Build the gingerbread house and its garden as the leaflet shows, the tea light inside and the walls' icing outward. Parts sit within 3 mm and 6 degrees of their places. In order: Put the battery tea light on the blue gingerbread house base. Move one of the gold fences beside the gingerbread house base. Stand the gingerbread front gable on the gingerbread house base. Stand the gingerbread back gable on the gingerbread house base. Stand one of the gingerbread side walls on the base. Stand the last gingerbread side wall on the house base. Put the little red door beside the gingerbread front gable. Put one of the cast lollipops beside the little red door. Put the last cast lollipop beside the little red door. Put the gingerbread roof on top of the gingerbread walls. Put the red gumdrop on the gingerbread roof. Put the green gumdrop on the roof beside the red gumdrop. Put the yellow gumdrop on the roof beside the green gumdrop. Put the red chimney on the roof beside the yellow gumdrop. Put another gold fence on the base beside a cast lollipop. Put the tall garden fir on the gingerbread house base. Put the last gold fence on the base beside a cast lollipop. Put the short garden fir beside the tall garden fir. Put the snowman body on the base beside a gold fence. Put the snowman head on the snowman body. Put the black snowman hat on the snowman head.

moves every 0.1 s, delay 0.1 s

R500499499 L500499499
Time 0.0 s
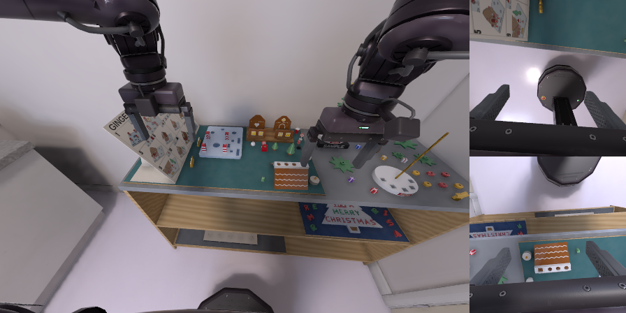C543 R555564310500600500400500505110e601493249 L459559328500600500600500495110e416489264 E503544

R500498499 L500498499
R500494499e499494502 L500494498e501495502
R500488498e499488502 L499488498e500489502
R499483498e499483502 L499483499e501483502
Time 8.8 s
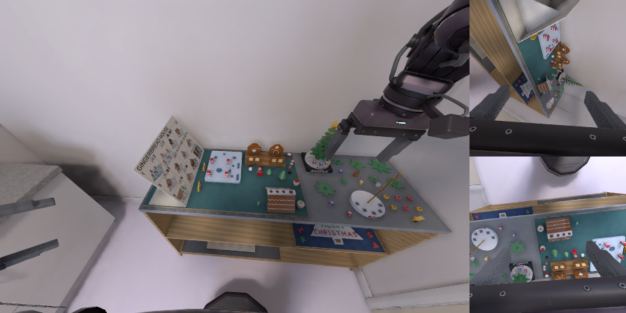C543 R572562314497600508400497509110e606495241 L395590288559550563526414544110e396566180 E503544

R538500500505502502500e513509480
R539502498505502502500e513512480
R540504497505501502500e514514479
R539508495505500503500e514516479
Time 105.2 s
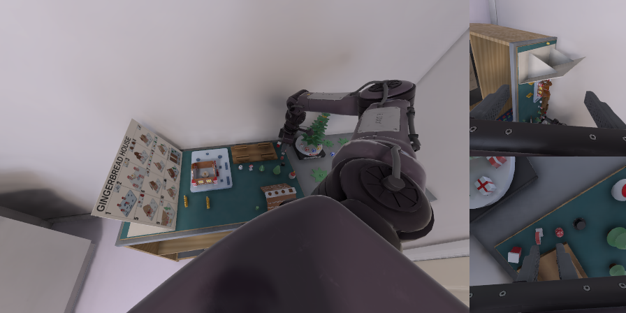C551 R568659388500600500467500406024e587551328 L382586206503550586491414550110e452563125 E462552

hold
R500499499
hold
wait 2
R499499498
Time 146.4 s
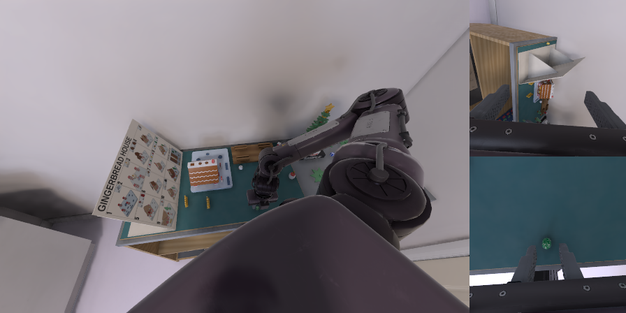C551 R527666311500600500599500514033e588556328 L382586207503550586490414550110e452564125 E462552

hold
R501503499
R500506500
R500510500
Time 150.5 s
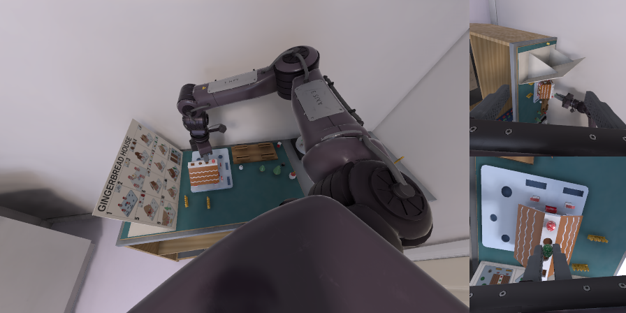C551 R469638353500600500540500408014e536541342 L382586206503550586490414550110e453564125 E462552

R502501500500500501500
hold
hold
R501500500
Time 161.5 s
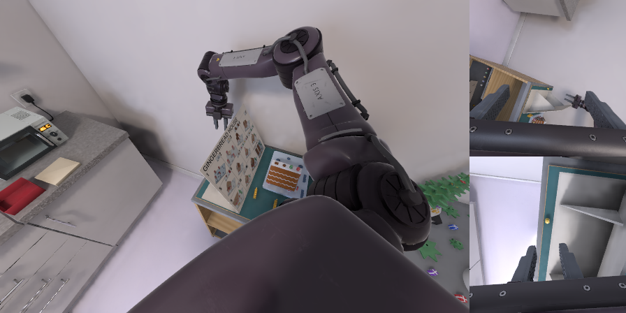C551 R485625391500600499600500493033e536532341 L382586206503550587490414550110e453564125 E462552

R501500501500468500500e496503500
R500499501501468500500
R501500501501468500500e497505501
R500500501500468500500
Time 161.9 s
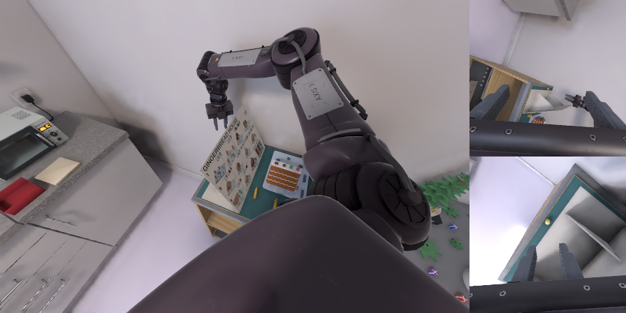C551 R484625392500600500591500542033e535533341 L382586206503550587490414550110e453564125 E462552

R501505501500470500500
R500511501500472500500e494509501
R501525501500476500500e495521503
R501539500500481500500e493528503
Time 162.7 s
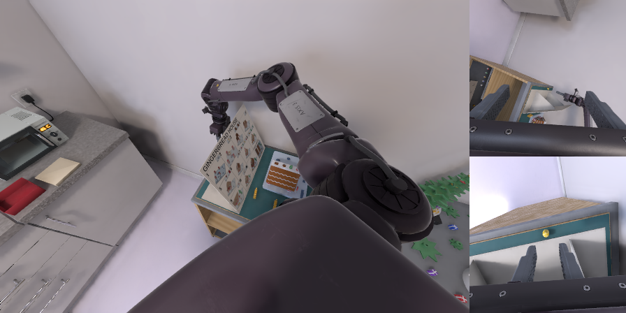C551 R484654393501600499547500588033e528552341 L382586206503550586490414550110e453564125 E462552

R500534499501491501500
R501522499501495501500
R501510500500498500500
R501502500
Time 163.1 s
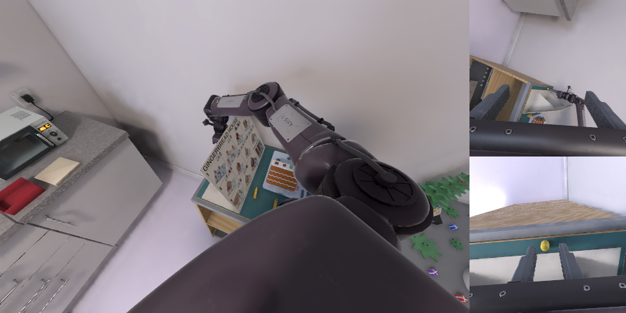C551 R484665393500600499538500593033e523560339 L382586206503550587491414550110e453563125 E462552

hold
hold
R501503498
R502507496
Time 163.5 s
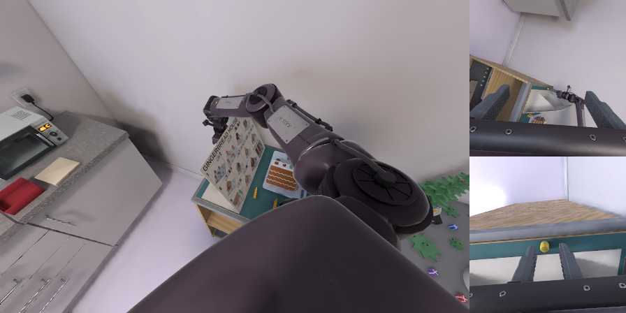C551 R484666393500600499538500592033e523560339 L382586206503550587490414550110e453563125 E462552

R502511495
R502512496501500500500
R501510497
R501506498
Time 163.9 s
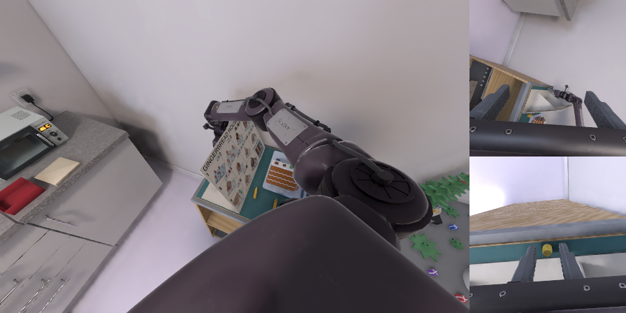C551 R484671391501600500538500592033e523562339 L382586206503550587490414550110e453564125 E462552

hold
hold
R502499499500500501467
hold
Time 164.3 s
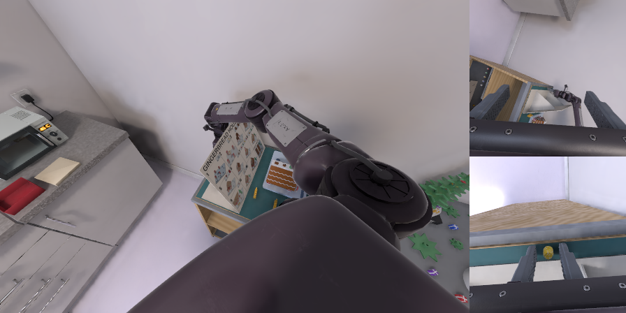C551 R484672391500600500538500592033e523563339 L382586206503550587490414550110e453564125 E462552

hold
hold
hold
hold
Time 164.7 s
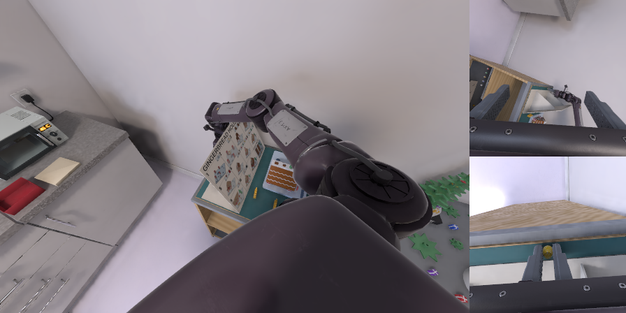C551 R484672391500600500538500592014e524563339 L382586206503550587490414550110e453564125 E462552

hold
hold
R501492499
R500483499500501500500
R496470498500506500500
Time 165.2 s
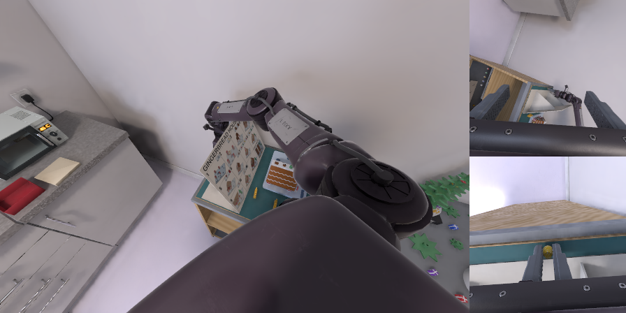C551 R484668391500600500539500592014e525561340 L382586206503550587490414550110e453564125 E462552

R491460495500512500500
R487455492499518500500
R484454489499523500500
R485452489500527499500
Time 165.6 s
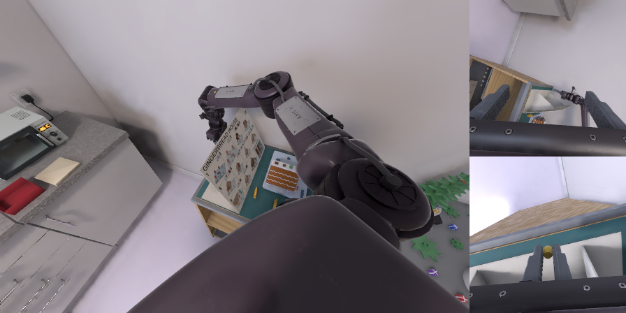C551 R478652389500600500557500582014e528553341 L382586206503550587490414550110e453564125 E462552

R488451489500528499500
R492451489499528500500e502472499
R497450489499528500500e504467498
R503449489500529500500e508464496
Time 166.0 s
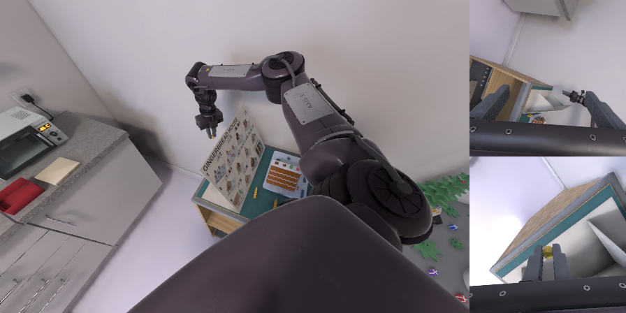C551 R473628383500600500589500546014e531539341 L382586206504550587490414550110e453564125 E462552

R507450489500529500500e510464494
R512451490499528500500e512465492
R516452490499528500500e514464490
R519456491499526500500e515467489
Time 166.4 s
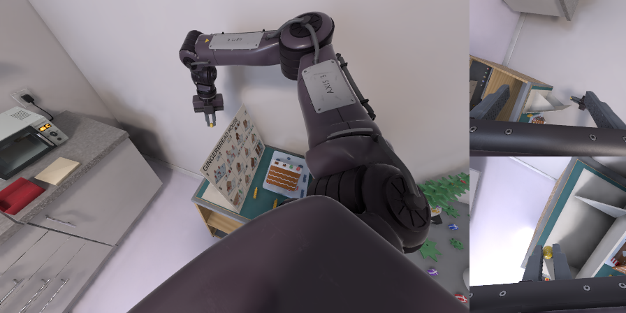C551 R477605379500600500600500503014e538522338 L382586206504550587490414550110e453564125 E462552

R520460492500523500500e515473489
R516470494500517500500e511479490
R512481496499511500500
R506491499499506499500
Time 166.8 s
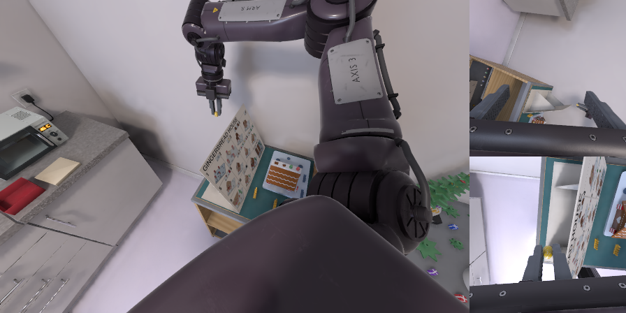C551 R484592377500600500597500476014e545513334 L382586206503550587491414550110e453564125 E462552

R502498500
hold
hold
B499499499
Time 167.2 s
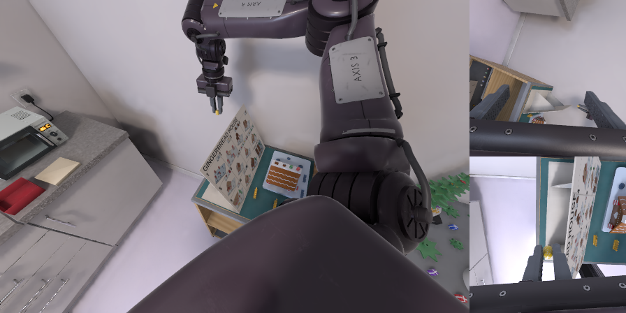C551 R484592377501600499597499474014e544513334 L382586206504550587490414550110e453564125 E462552

B493495491
B482486476
B470478461
B461472450
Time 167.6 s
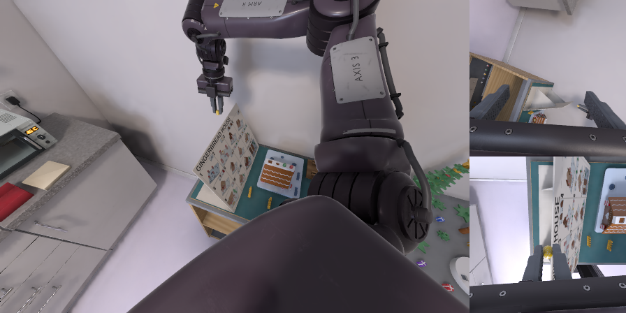C551 R486592376502600499597498475014e549512333 L384587206504550586490414550110e457564125 E462552

B456469445
B457469445
B462473452
B472479464
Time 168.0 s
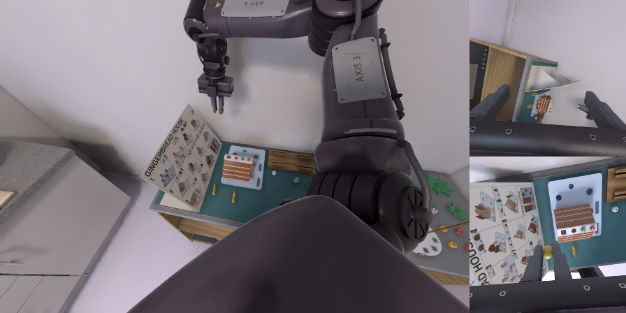C551 R484591376499600499597500475014e542513334 L382585206503550586491414550110e450564125 E462552

B485489479
hold
hold
hold
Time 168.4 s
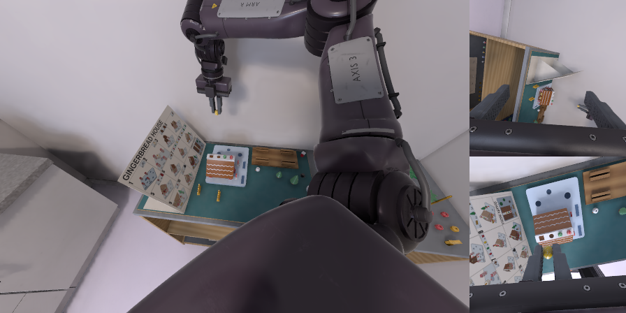C551 R483591377500600499597499475014e543513334 L382586206503550587490414550110e452563125 E462552

hold
R507498498501500501500
hold
R503499499500500501500
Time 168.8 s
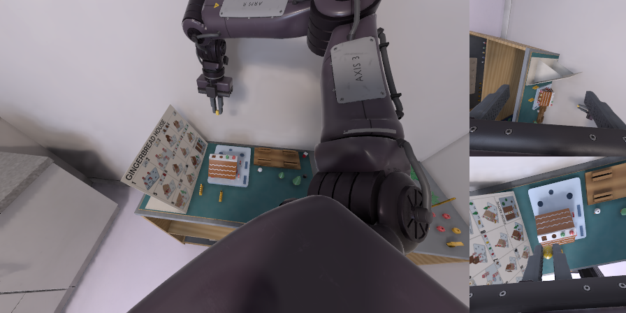C551 R485591376500600500597500475014e545512334 L383586206503550587490414550110e453564125 E462552

hold
hold
R500500500
R502501498500502500500
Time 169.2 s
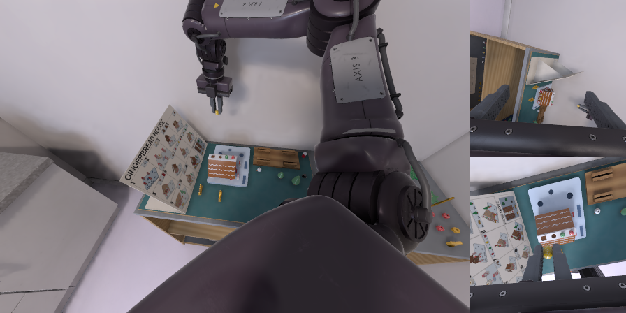C551 R484592377500600500597500475014e545513334 L382586206504550586490414550110e453564125 E462552

R503505496500506500500
R503513494500513500500
R502522492500521500500
R501528491500526500500
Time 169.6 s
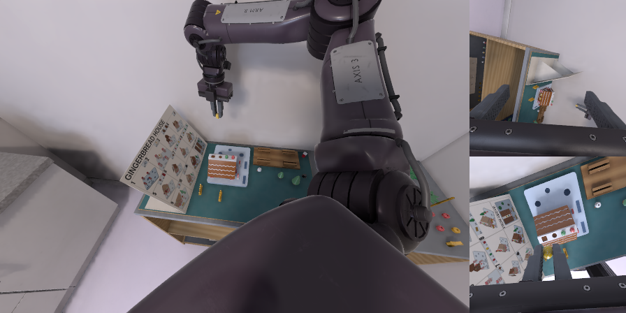C551 R484597374500600500590500456014e546516336 L382586206503550587490414550110e453564125 E462552

R501531490500529500500
R501532489500531500500
R502532488500531501500
R502532488500531501500e504516505
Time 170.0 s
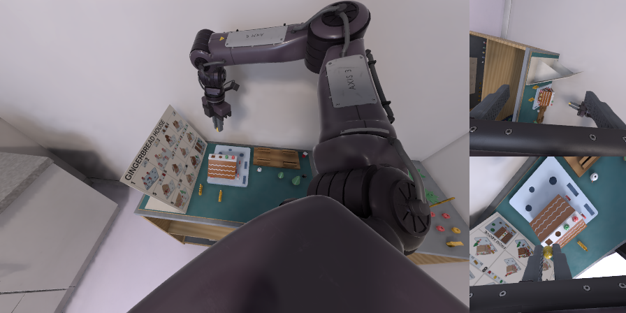C551 R484612370500600500561500420014e549525339 L382586206503550587490414550110e453564125 E462552

R502532488500531500500e502514504
R502532488500531500500
R501532488500531500500
R501531490500529500500
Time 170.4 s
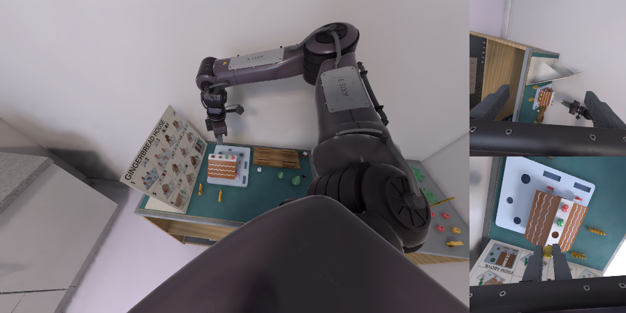C551 R484626365500600500517500401014e550532341 L382586206503550587490414550110e453564125 E462552

R501530492500524500500
R502526493500517501500
R502518496500509501500
R502510498500503500500
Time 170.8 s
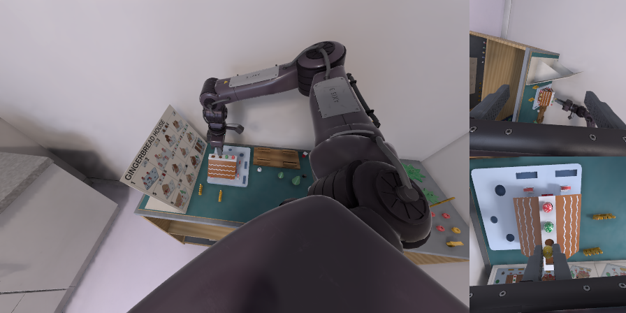C551 R485638362500600500490500401014e550538342 L382586206503550586490414550110e453564125 E462552

R501504499500501500500
hold
hold
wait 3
R501501499
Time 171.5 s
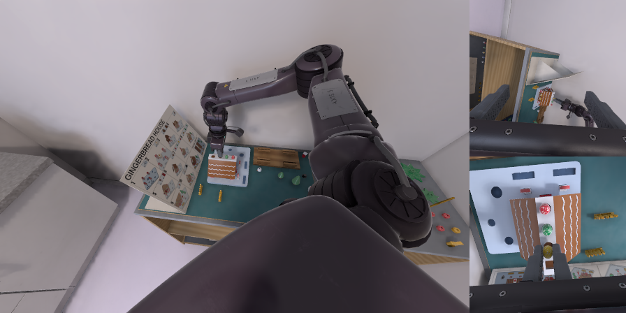C551 R485639362500600500489500401014e549539342 L382586206503550587490414550110e453564125 E462552

R502503498501500500500
R502504498
R501504499
R501504500
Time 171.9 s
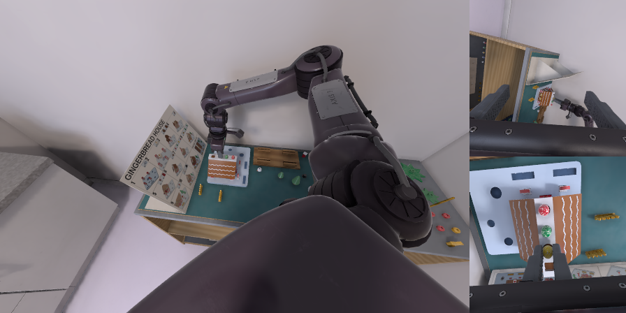C551 R485640361500600500489500401014e549540342 L382586206503550587490414550110e453564125 E462552

R501504500e496498500
R501504499
R501502499
hold
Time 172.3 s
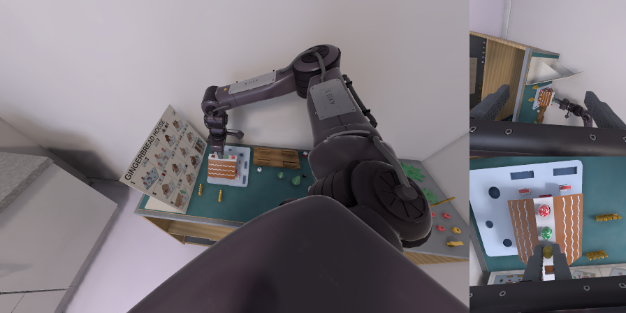C551 R485642361500600500489500401014e548539342 L382586206503550587490414550110e453564125 E462552

hold
R501501500500500500510
R501501500500500500508
hold
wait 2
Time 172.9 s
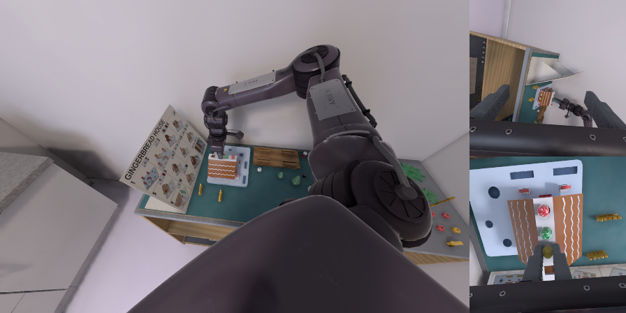C551 R485642362500600500489501401014e548539343 L382586206503550587490414550110e453564125 E462552

hold
R502496499
R504491500500502500500
R511486502500506500500
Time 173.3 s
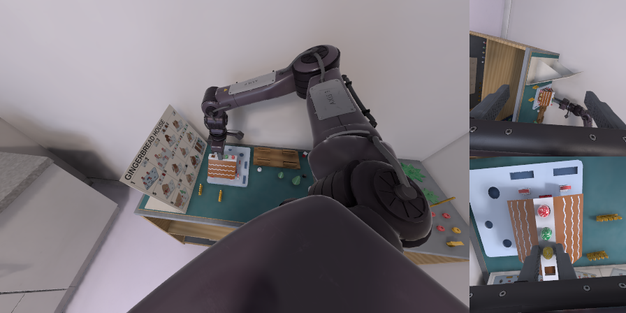C551 R485642361500600500489500401022e548539342 L382586206503550587490414550110e453564125 E462552

R524485504499513500500
R537489507499520501515
R548496510500525501500
R553503511500529500500
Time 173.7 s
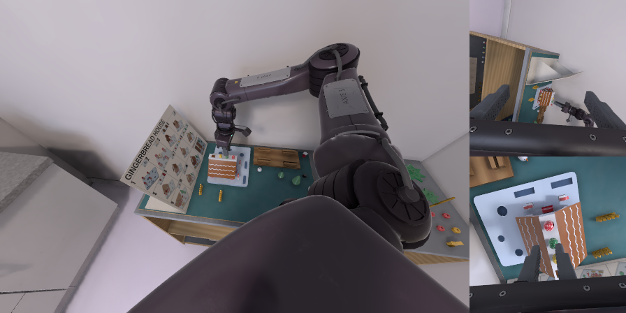C551 R497636364500600500465500406022e564539340 L382586206504550587490414550110e453564125 E462552

R553507511500530500500e537507487
R552510510500529500500e535507485
R551512510500528500500e530509485
R551514510500528499500
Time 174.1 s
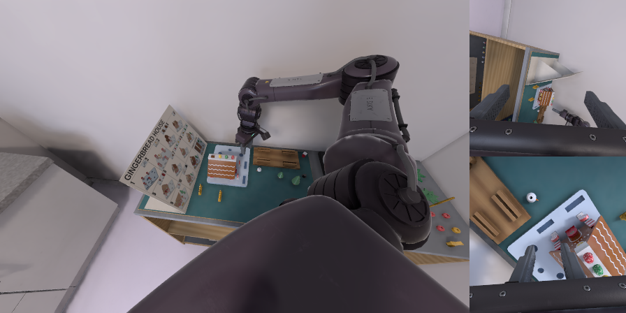C551 R520640369499600500427499431037e580543333 L382586206503550587491414550110e452563125 E462552

R552515510500529499500
R552514511500529500500
R551514510500529500500
R551514510500529500500
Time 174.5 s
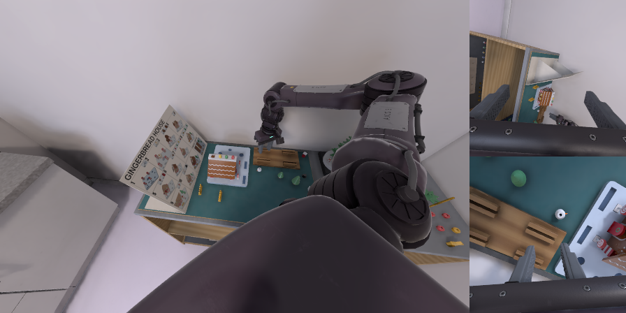C551 R543647374500600500405500470037e591548325 L382586206503550587491414550110e452564125 E462552

R551514510501528500500
R551513510501528500500
R551513510500529500500
R551514510500529500500
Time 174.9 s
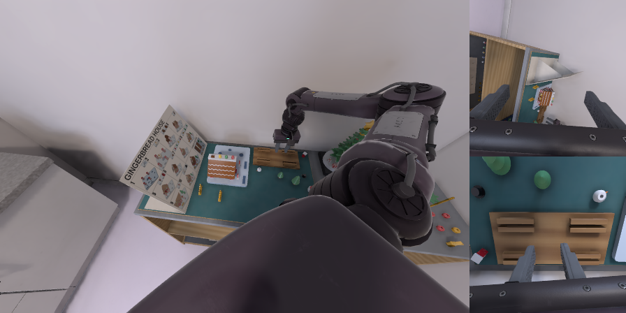C551 R565653379499600500401499514037e596550320 L382586206503550586491414550110e452564125 E462552

R550514511500528499500
R549513510500528499500
R547512509501527500500
R541510508501523500500
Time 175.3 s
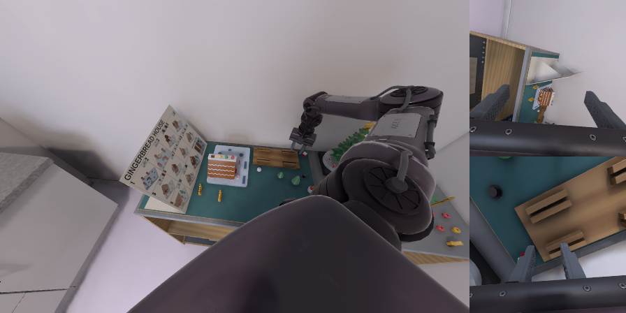C551 R588660384500600499417500555037e595551321 L382586206503550586491414550110e452564125 E462552

R529507505501516500500
R517504503501509500500
R507501500500504499500
hold
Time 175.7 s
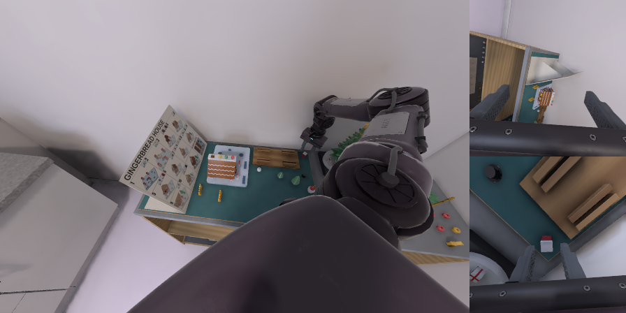C551 R598663386499600500430499571037e593552323 L382586206503550586491414550110e452564125 E462552

hold
hold
hold
hold
R499498499
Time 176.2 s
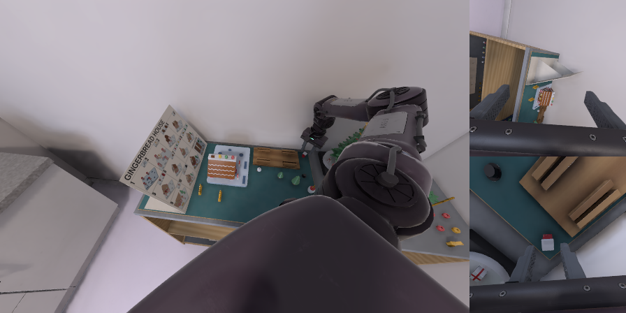C551 R599663386500600500431500572037e593552323 L382586206503550586491414550110e452564125 E462552

hold
hold
R500499498
hold
hold
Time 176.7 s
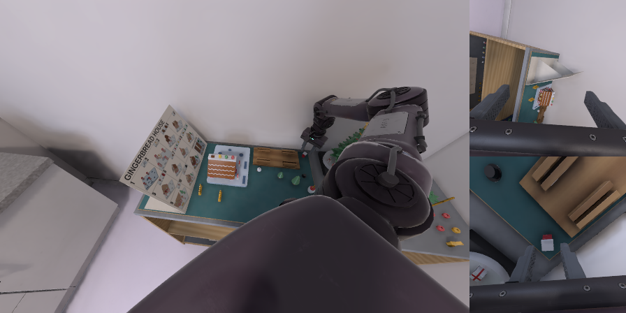C551 R599663386500600500431500572037e593552323 L382586206503550586491414550110e452564125 E462552

R499502498
R498506497500501501500
R498511497
R499515497501502500500
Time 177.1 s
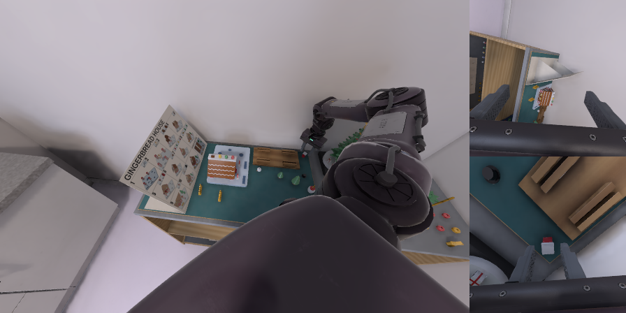C551 R598666386499600500431500573037e592553324 L382586206503550586491414550110e452564125 E462552

R499512497e499508501
R500507498
R501503498500500500500
hold
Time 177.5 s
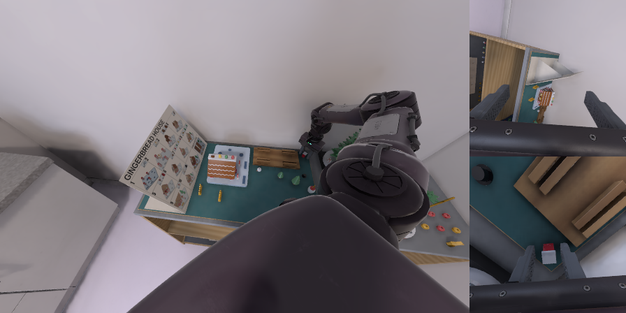C551 R598670385500600500432500574037e591555324 L382586206503550586491414550110e452564125 E462552

hold
R499499499500500500463
hold
hold
hold
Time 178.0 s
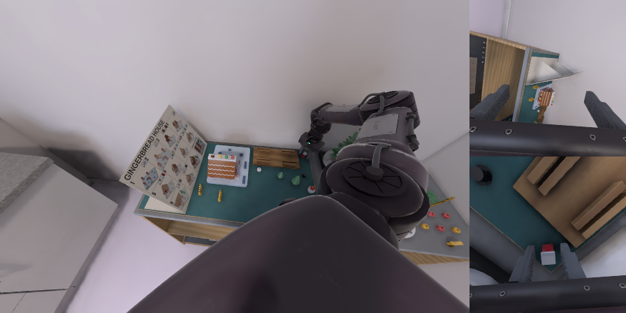C551 R598670385500600500432500574031e591555324 L382586206503550586491414550110e452564125 E462552

hold
hold
hold
hold
R500491499
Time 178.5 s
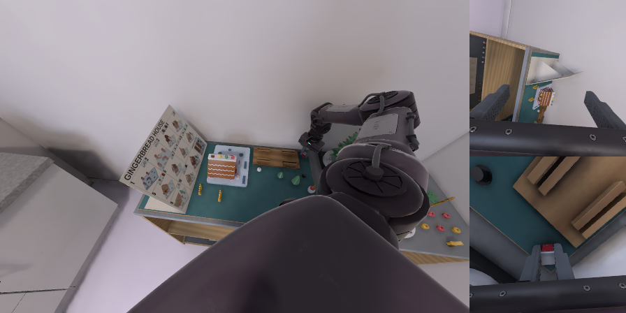C551 R598670385500600500432500574018e591555324 L382586206503550586491414550110e452564125 E462552

R499481499500499500500
R492471497500495500500
R483464495500491500500
R471465493500485500500
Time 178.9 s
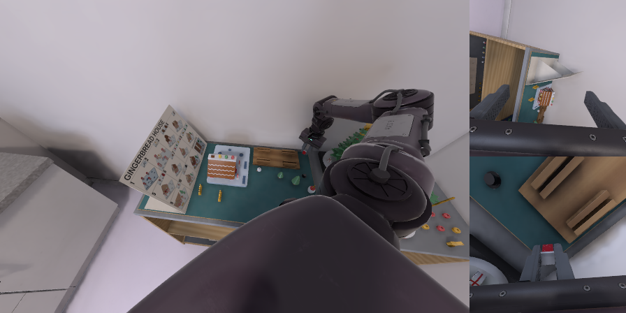C551 R594659385500600501427499568018e596552320 L382586206503550586491414550110e452564125 E462552

R460472491500478500500
R452478490499474500500
R449482490499473500500
R448485490500473500500
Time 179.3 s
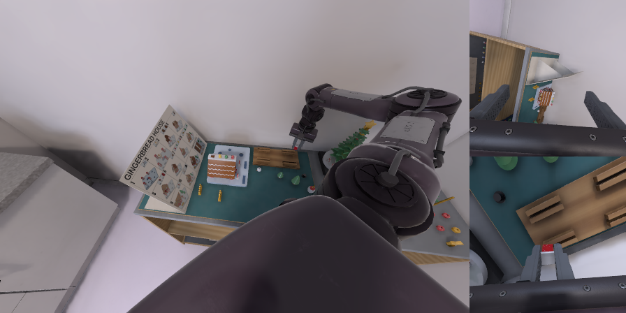C551 R574648381500600500407500537018e598550318 L382586206503550586491414550110e452564125 E462552

R449485489500473500500
R449485489500472500500
R449485489500472500500
R449485489500473500500
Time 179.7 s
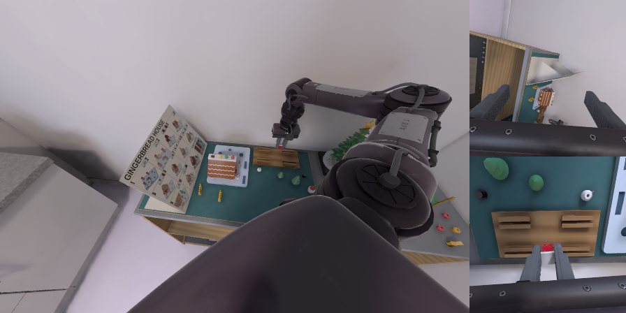C551 R551642377500600501400500494018e594550322 L382586206503550586491414550110e452564125 E462552

R448485489499473500500
R448485490499472500500e477495520
R449484490500472500500e474493519
R449484489500473501500e472491519 Le500500500
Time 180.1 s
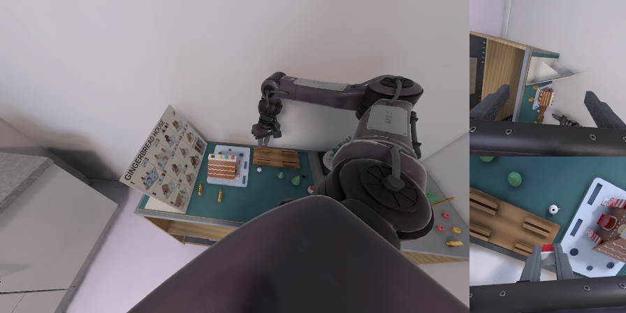C551 R528636372500600500412500453018e585549330 L382586206503550586491414550110e452564125 E462552

R449485489500473501500e469486518
R449485489500472500500e464480518
R449485489500472500500e459474516
R449486490500472500500e457475513
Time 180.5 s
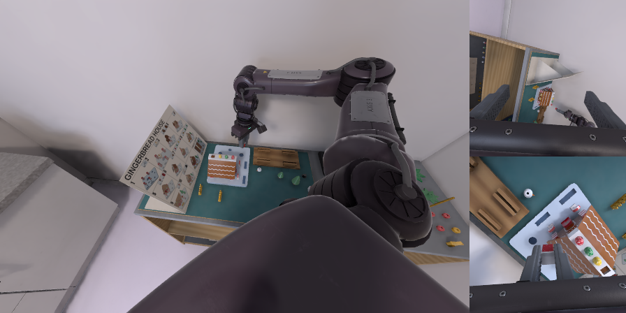C551 R505629368500600500440500420018e569540338 L382586206503550586491414550110e452563125 E462552

R450489490500473500500e455485511
R451497490500473500500e454493509
R454505491500475501500e456497506
R465514493500481501500
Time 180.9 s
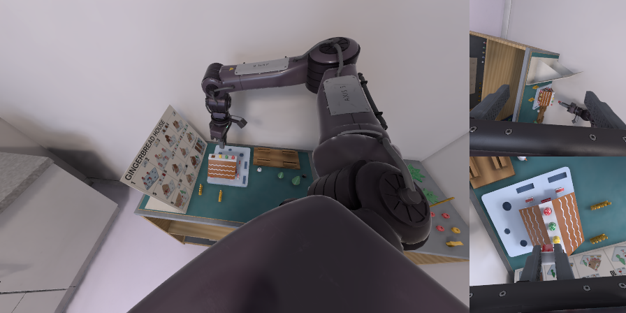C551 R485627364500600500472500404018e554535341 L382586206503550586490414550110e453563125 E462552

R477520495500487501500
R490519497500494501500
R499514499
R502506500
